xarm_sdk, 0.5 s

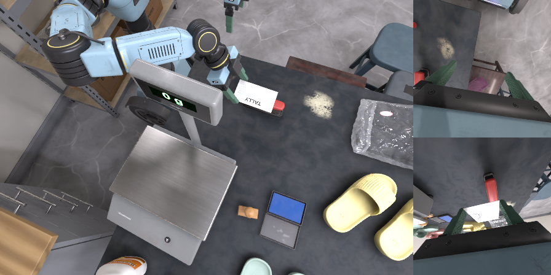R 580 -284 921, 52 -1 -85, 3 100 0, 75. L 476 -19 930, 0 0 -100, 0 100 0, 110. Camera 651 -640 1526, -17 27 -95, 93 36 -7
right.set_servo_cartesian([580.1, -283.8, 921.1, 179.7, 31.4, 178.4])
right.set_gripper_position(583)
left.set_servo_cartesian([475.7, -19.1, 929.6, 180.0, 0.0, 180.0])
left.set_gripper_position(850)

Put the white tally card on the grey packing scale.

right.set_servo_cartesian([455.6, -321.7, 939.6, 178.8, 28.0, 176.3])
right.set_gripper_position(553)
left.set_servo_cartesian([475.6, -19.1, 929.6, 180.0, 0.0, 180.0])
